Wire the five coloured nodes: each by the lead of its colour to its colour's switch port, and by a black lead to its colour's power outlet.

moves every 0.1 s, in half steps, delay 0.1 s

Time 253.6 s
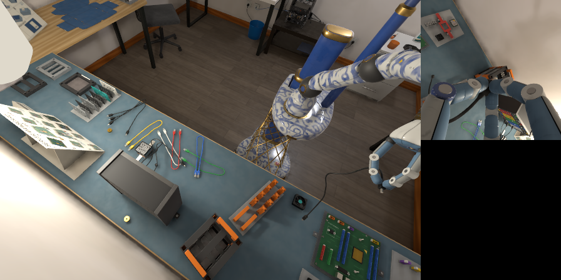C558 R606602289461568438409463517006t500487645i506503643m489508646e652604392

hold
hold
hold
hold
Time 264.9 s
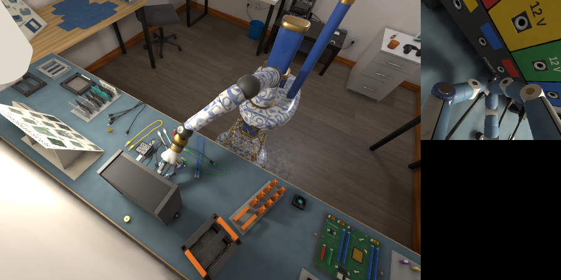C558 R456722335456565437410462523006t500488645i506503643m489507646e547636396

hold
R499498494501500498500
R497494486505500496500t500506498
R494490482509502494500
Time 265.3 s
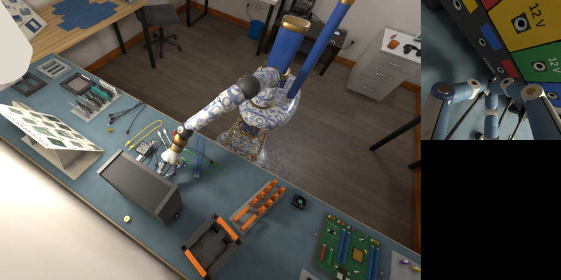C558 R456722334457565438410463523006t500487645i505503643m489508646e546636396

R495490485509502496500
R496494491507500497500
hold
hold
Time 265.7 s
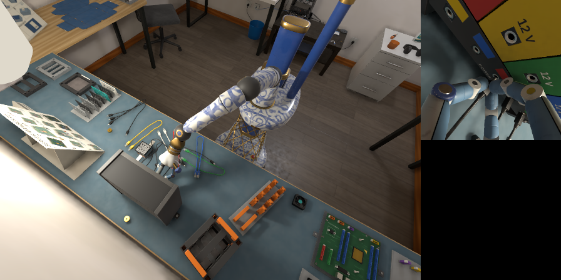C558 R455720332459570442409464521006t500487646i505503643m488508646e547637395

hold
hold
hold
hold
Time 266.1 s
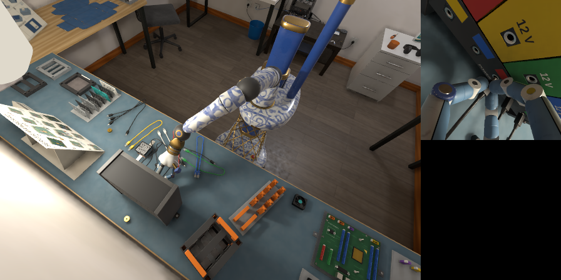C558 R455721332459570442409464521006t500487646i505503643m488508646e547637395

hold
R498500499500498500500
R498500496
R498500496
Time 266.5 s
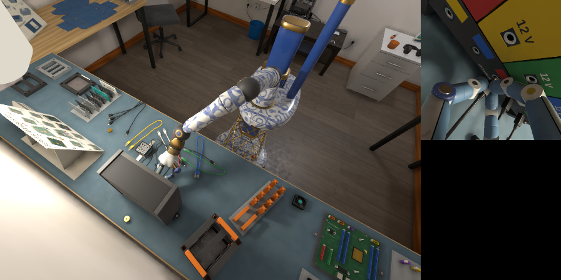C558 R455721331459570441409464520006t500487646i505503643m488508646e546638395

R497498493
R495500492
R495502492497500501500t500506497
R495502492496500502500t500508496i498499499m508491495
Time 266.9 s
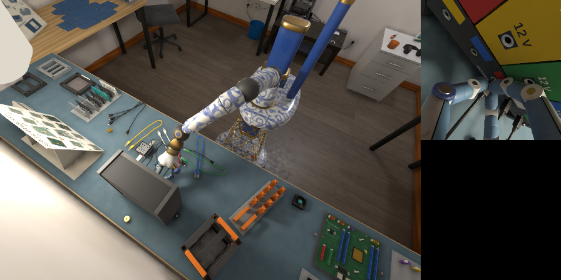C558 R455721330459570441409464520006t500487646i505503643m488507646e546639395

R495502492496500502500i497498498m509491494
R494504491496500502500t500509495i496497497m511490493
R494504491t500510495i495497497m512489493
R495502490t499511494i495497497m513488492
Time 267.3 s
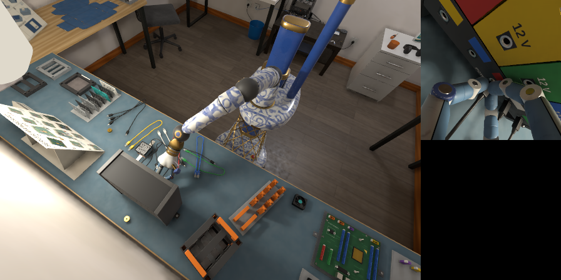C558 R454721330458568440409463521004t500488645i503502641m488507646e545639395

hold
hold
hold
R499502494t500506497i498499498m507494496
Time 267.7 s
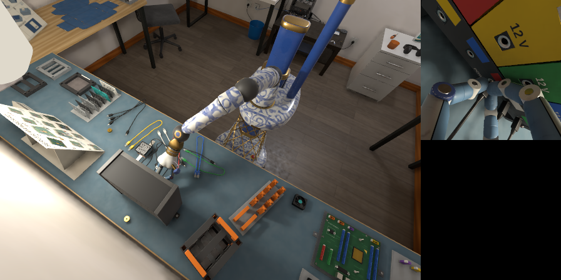C558 R454720330458568440409463521003t500488645i502501641m488507646e545639395

R500500500t500500501i501500500m501500500
R502500501t500499500i501501500m499500500
R504500505497498501500t500499500i502501501m499500500
R507506511490496505500t500498499i503502500m498500499
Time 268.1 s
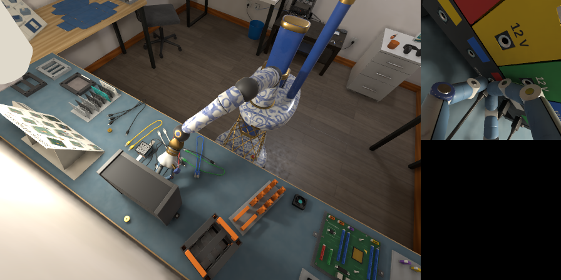C558 R454720330458567439409463521007t500486645i503502641m487508646e545638396

R510512518485494509500t500497499i503502500m498501499
R511516521481494512500m498500500
R508516517481494512500t500499500
R504510509488496509500
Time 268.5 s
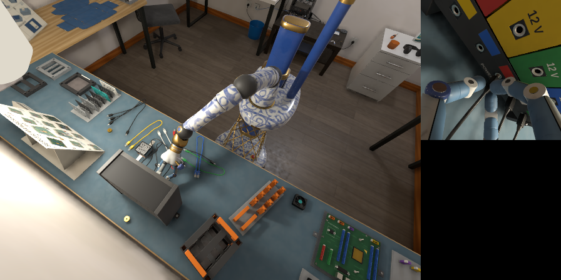C558 R456723333456555429412459522013t500483645i507504641m484509646e544637397

Rt500501500
Ri499499500
Rt500499502i508505505m501500501
Rt500501502m503498501
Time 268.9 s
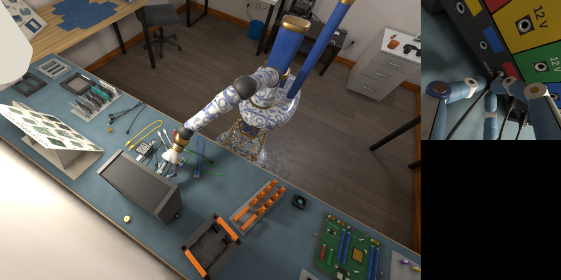C558 R456723334456553428412458523014t500484645i508505643m484509646e543638397

R500500500i507504504m504498500
Rt500504500m505497499
Rt500505500m505497500
Rt500505500m504498500
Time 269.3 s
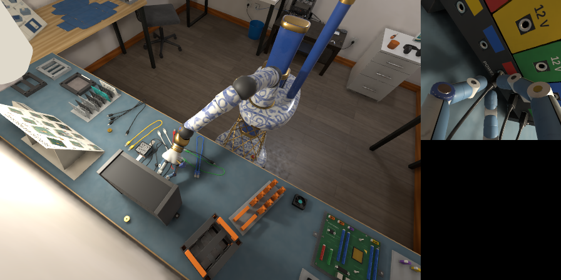C558 R456723334456553428412458523013t500487646i515509647m489506646e543638397

Rt500505500m504498500
Rt500503499i496498499m504498498
Rt500509495i487493494m513493493
Rt500516491i480488488m520488486
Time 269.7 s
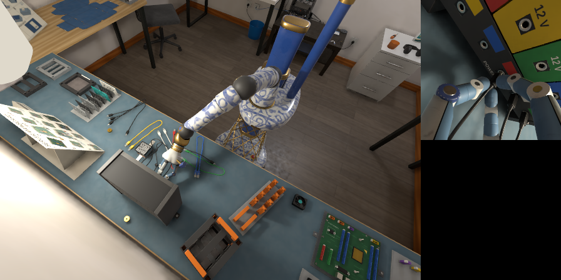C558 R456723334456553428412458523006t500490646i511507645m491506647e543638397

Rt500517490i482489488m522487484
Rt500514492i486492491m519489487
Rt500515491i485491490m520487485
Rt500516491i484491490m521487485
hold
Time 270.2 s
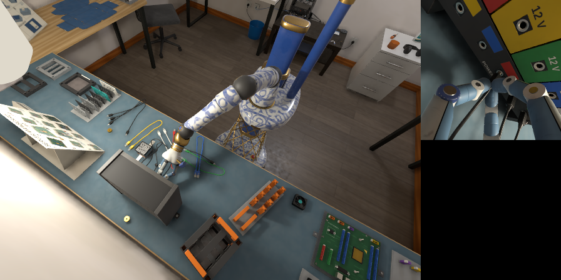C558 R456723334456553428412458523003t500491646i508505644m492505646e543638397

hold
R501498498
R499496497
R499496494
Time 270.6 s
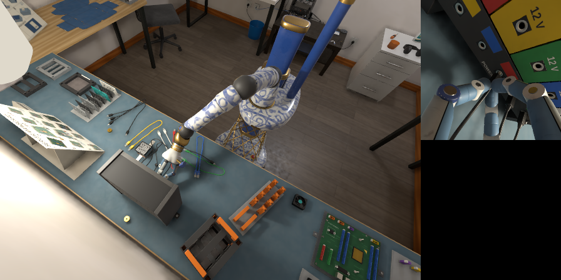C558 R456722334456553428412458523002t500491646i507504644m492506646e544637397

R495500492
R495502490
R494504487
R493504484
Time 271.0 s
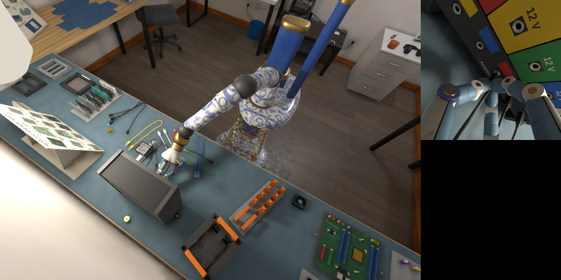C558 R456722334456553428412458523002t500491646i507504643m492505646e543638398

R492504483
R492506483
R492506483
hold
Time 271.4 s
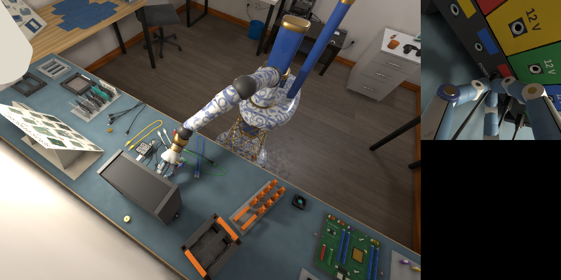C558 R455722333456553428412458523002t500491646i507504643m492505646e543638397

hold
hold
R498502492
R503502499
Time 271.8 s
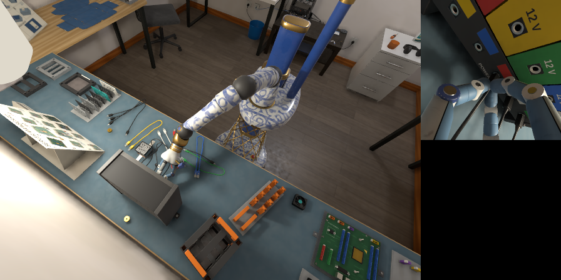C558 R455722333456553428412458523002t500491646i507504643m492505646e543638397

R505502503
R505500508
R505500508
hold
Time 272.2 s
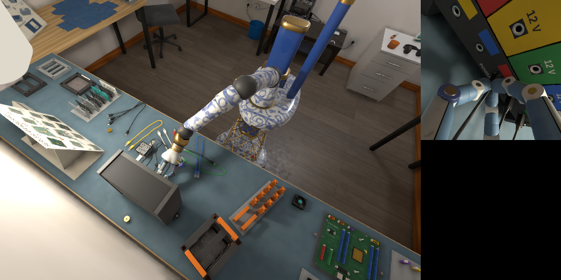C558 R456722333456553428412458523002t500492646i507504644m492506647e543637397

Rt500516490m522486484
hold
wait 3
R503502507
hold
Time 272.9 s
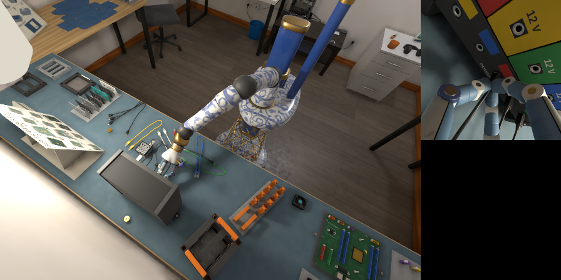C558 R456722333456553427412458523002t500492646i507504644m492506647e544637397

hold
hold
hold
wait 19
R502502504500500500500
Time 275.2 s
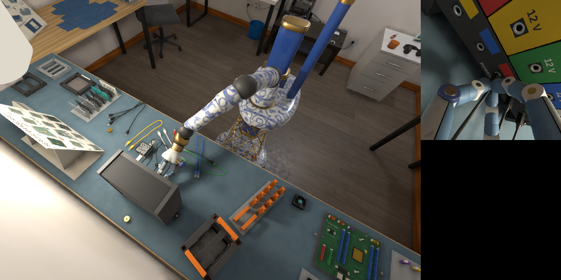C558 R456722333456553428412458523002t500492646i507504644m492506647e544637397

hold
hold
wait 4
R503500507
R509492515t500513492i488493492m519488487
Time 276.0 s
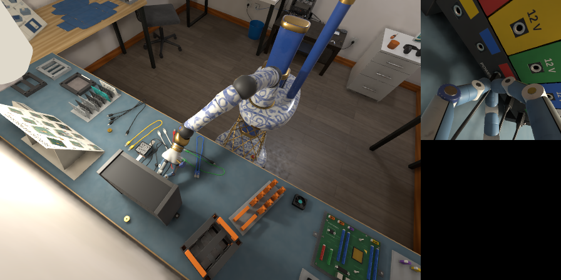C558 R456722334456552427412458523002t500492646i507504644m492506647e544637397

R517482529t500502497i497498498m507495494
R529466553503498499500t500491500i508505502m493503499
R540452576503496499500t500488501i514508505m489505501
R546440589503484499500t500489502m488505502
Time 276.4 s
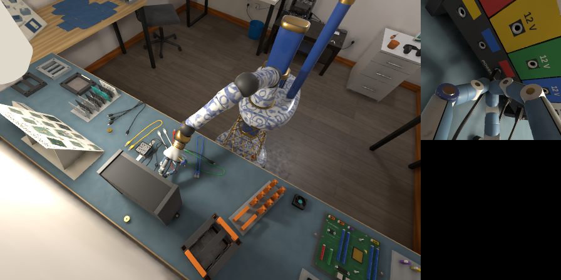C558 R460717341456553427412458522007t500487645i509505644m491506645e547628401

R545444595504470498500m493503501
R541448598507454497500
R535456592509444496500
R525470578509438496500e462502540
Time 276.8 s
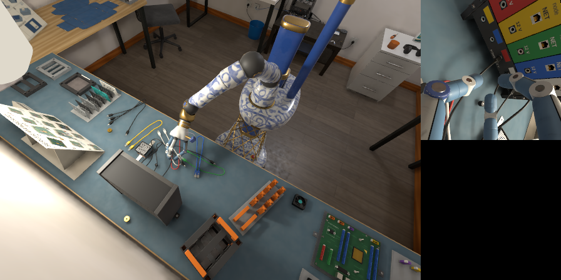C558 R470706360475556421409458499025t500479647i517510647m482510646e546617413

R515482561509436496500
R504498543511434497500
R497510528512436500500
R490524513511436502500
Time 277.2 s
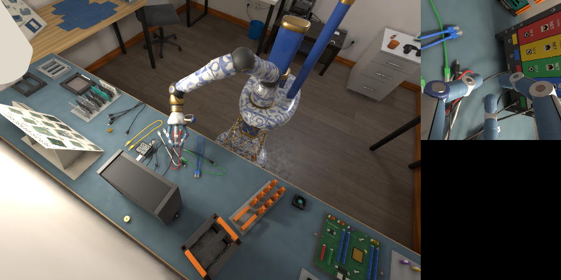C558 R474704371512562422419461456026t500479647i518510647m482510646e535625417

R488538497508438502500
R491558485505444503500
R496570476505454503500
R502570473503470502500
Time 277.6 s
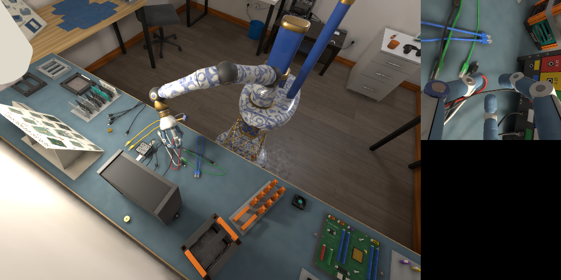C558 R473713371541567438446463424026t500479647i518510647m482510646e522647418

R508560475501484503500
R509546482499492502500
R507530488
R504516493
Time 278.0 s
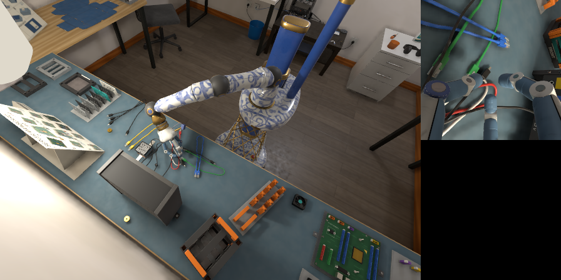C558 R474725366548568445456464418026t500479647i518510647m482510646e520657417

R502504497
hold
hold
R504500493t500503499i497499499m502499499e507502488
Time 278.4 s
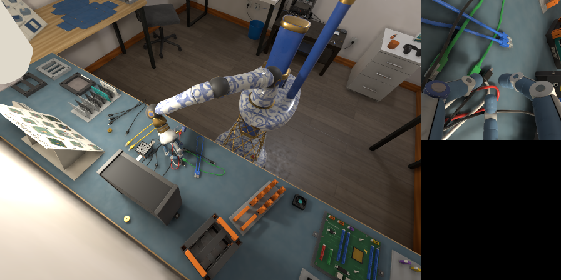C558 R475727366547568444455464418026t500479647i518510647m482510646e520657417

R512502484500498500500t500506498i493496497m506497498
R520504475500496500500t500502499i498499499m501500500
R523508470500496500500t500499501i502501501
R525514466500496500500t500498501
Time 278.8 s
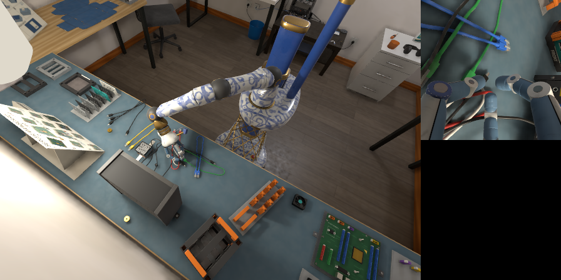C558 R478727361548568445457464417020t500482646i514509646m484509646e522657413

R522520469500496500500i502501501
R516524477
R510526487
R506524494
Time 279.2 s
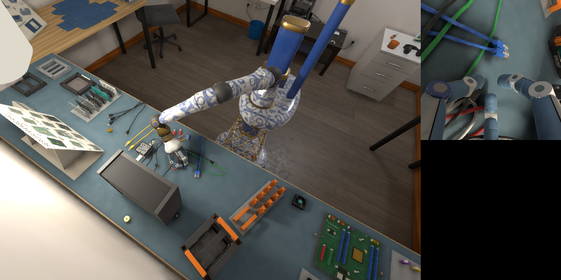C558 R482732356549568446459464416022t500481647i516510646m483510646e523660410

R502518497
R500510500
Rm500500501
Rt500498501
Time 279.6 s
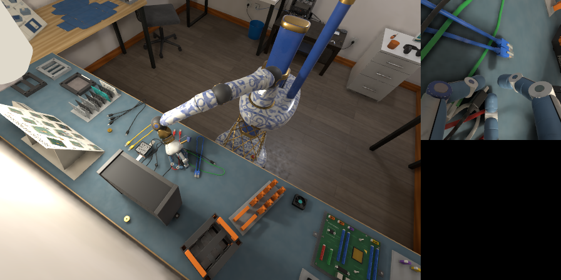C558 R482734356549568446459464416020t500483646i516510646m484510646e523661410

Rt500497501m499499501
Rt500496501
Rt500494501i502501500m497500500
R497502505t500493501m496500500
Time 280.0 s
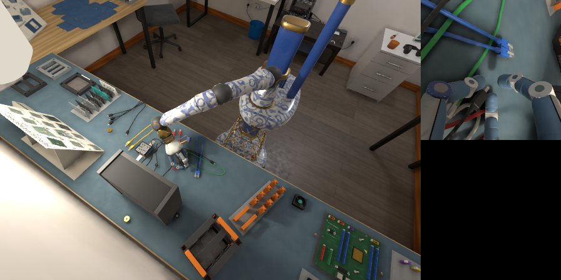C558 R482734356549568446459464416021t500483645i517510647m484510647e523661410

R492502509t500492502i502501500m495501500
R489502514t500492502m495501501
R488502516t500492502m495501501
R486502515t500492502i501500500m495500501
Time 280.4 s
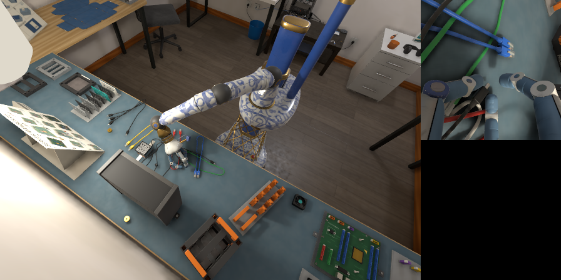C558 R481734357549568446459464416027t500479646i518511647m482512646e522662412

R486504515t500493502m495499501
R487504518
R488506516t500494502
R492506509t500494502m496497500
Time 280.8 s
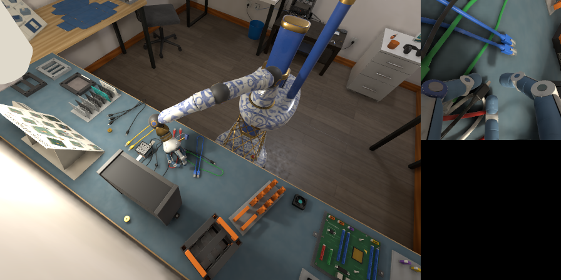C558 R479734359549568446459464416029t500477646i519511647m481513647e521663413

hold
R497506505t500495502
Rm495496501
hold
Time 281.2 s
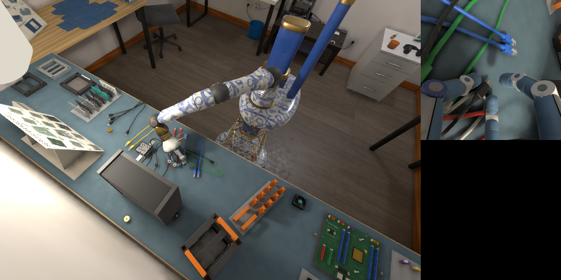C558 R478734359549568446459464416029t500477647i519511647m481513647e521663413

hold
Rm496495500
Rt500498501i499500500m497496500
R497502505t500500501m499496500
R496498507
R494496510500502500500
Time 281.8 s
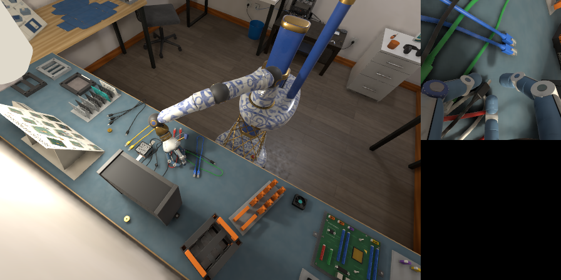C558 R478734360549568446459464416028t500477647i518511647m482512647e521663414

R493496512500504500500t500500499m498496500
R494498510500504500500
R494500506t500500499
R495500504
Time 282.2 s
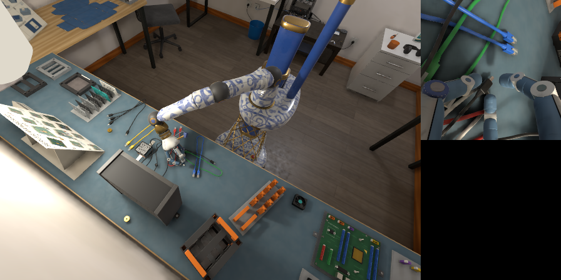C558 R477733361548568445457464417027t500478646i518511647m481509647e520662414

Rm499499500
Rt500500501
Rm499500500
hold
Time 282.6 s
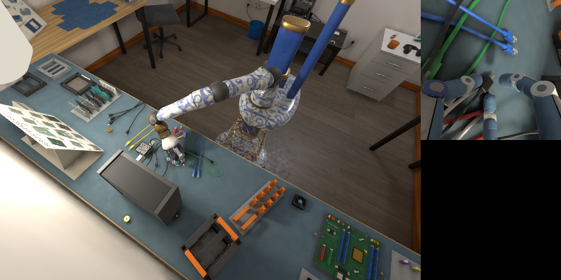C558 R477733362548568445457464417026t500479647i518511647m481509647e520662415

R503502499m499501500
R504504498t500502500i499499500m500500501
Rt500506500i496497500m504498500
R502502497
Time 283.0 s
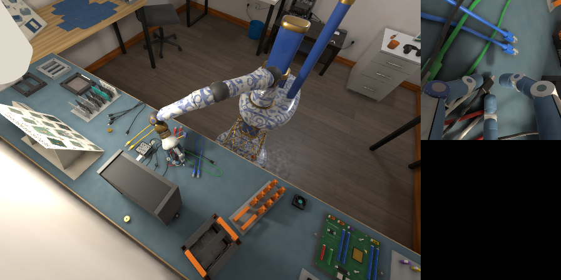C558 R477733362548568445457464417025t500481647i518510647m482510647e520662414

Rt500506500i496498500m505497500
Ri495498500m504498500
Rt500502499i498499499m502499499
Rt500507497i492495496m508495496
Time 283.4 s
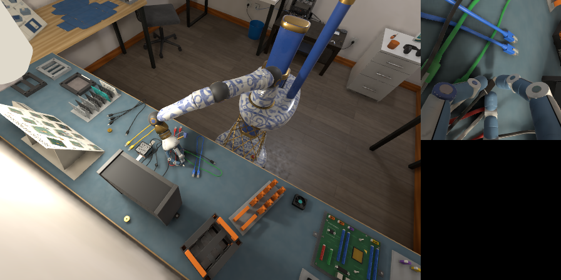C558 R477733361548568445457464417014t500486647i512507647m486508647e521662414

Rt500512494i487492492m514491492
Rt500514493i486492491m517489490
Ri491495494
Ri495497497m513489491
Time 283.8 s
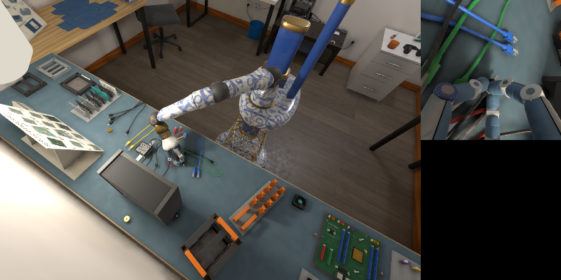C558 R477733361548568445457464417003t500489646i503502641m490509646e521662414

Rt500511495
Rm512489492
Rt500508496i499500500m508491494
R498490503500502500500t500506497i501500501m507492496
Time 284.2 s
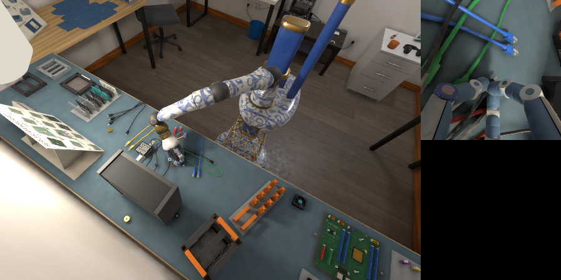C558 R477733361548568445457464417003t500489646i503502641m490510646e521662414

R495476509500504500500i502501501m506493496
R494458510500508500500i502501502m506493497
R493442512500516500500t500505498m505493497
R494426510498526499500e529416494
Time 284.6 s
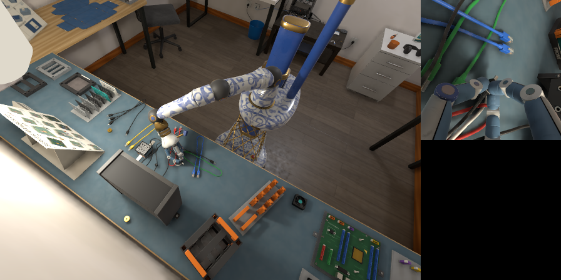C558 R476727363546568443453464420005t500489646i504503643m489510647e522653414

R496418510498536499500i501500501e540404492
R498420503498542499500t500504498i502501501m504494497
R497426498497544498500i503501501m503495498
R496440491498544499500
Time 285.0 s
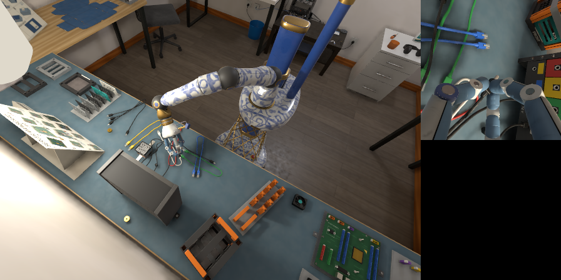C558 R475711364529567431433462436006t500489647i506504644m489510647e531633414

R493448484498544499500t500503499i502501501
R490460478498544499500
R486468473498546499500t500504498i499500500m504494497
R484480465497546501500t500504498i499500500m503495498e546468482
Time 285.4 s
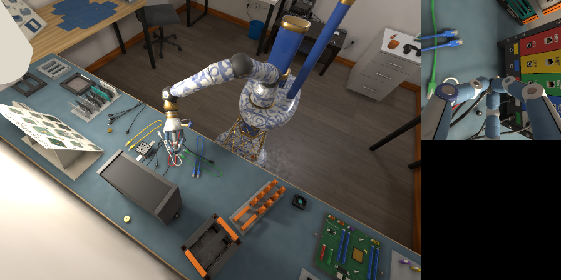C558 R472701360505565424416462461008t500488647i508505645m489510647e542621413

R481488458497546501500i501500500
R476500450497546501500t500503499
R471508447497546501500
R471516445496544502500i499500500
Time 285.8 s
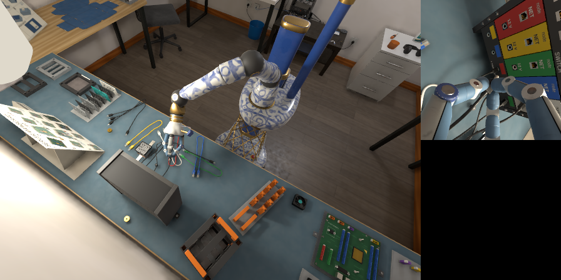C558 R467699351480563425408462492008t500488647i508504645m489510647e549619408

R471522440498540503500t500504498i499500500
R472524446499532502500
R475524452499526502500t500503498i501501500m503496498
R480520464499516502500
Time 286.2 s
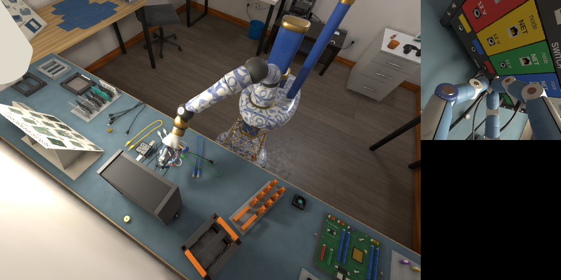C558 R460703339461562432409461517008t500488647i508505645m489510647e551624401

R486516473499508502500i501500500
R491510485499504502500t500506498i497498499m506494497
Rt500508496i494496496m510492494
Rt500509496i494496496
